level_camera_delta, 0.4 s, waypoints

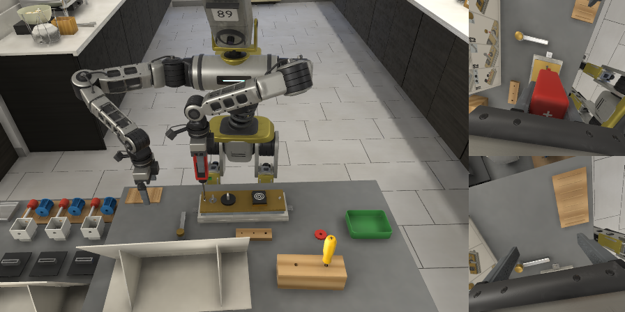R -320 834 874, 0 100 0, 0 0 100, 110. L -130 725 873, -1 100 0, 0 0 100, 42. Base. Camera 948, -2 62 78, 100 3 0

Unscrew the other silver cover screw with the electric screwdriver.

R499501499500500500500 L500500500500500501490 B500500500
